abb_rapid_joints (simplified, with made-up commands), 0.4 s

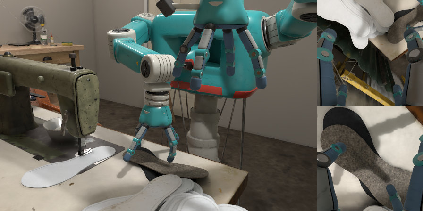R joints 88 0 -75 48 79 -83 -18, 501 82 35, 5 -1 -100, 13 99 0, 96, tips 0 -57 124, 94 0 111, 0 52 124, -95 0 109. L joints 98 46 -68 53 -85 104 -61, 600 271 269, 0 0 -100, 0 -100 0, 126, tips 0 73 123, 73 0 123, 0 -73 123, -73 0 123. Torso joints 366. Camera 1008 433 348, -79 -53 -29, -56 83 2
T_ROB_R: MoveAbsJ [88.0,-0.4,-74.6,47.7,79.3,-82.6,-18.0], v10, fine, tool0;
T_ROB_R: g_MoveTo 95.6;
T_ROB_R: Set_thumb [0.0,-57.0,123.8];
T_ROB_R: Set_index [94.0,0.0,110.6];
T_ROB_R: Set_middle [0.0,52.0,123.7];
T_ROB_R: Set_ring [-95.4,0.0,109.3];
T_ROB_L: MoveAbsJ [97.9,45.9,-68.2,53.3,-85.5,103.8,-60.9], v10, fine, tool0;
T_ROB_L: g_MoveTo 126.1;
T_ROB_L: Set_thumb [0.0,72.7,123.1];
T_ROB_L: Set_index [72.8,0.0,123.1];
T_ROB_L: Set_middle [0.0,-72.8,123.1];
T_ROB_L: Set_ring [-72.8,0.0,123.1];
Set_torso [365.6];

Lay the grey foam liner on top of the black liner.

T_ROB_R: MoveAbsJ [87.4,-1.1,-75.0,46.3,78.6,-81.5,-18.7], v30, fine, tool0;
T_ROB_R: g_MoveTo 104.0;
T_ROB_R: Set_thumb [0.0,-59.3,123.2];
T_ROB_R: Set_index [96.9,0.0,107.8];
T_ROB_R: Set_middle [0.0,58.4,123.5];
T_ROB_R: Set_ring [-95.4,0.0,109.7];
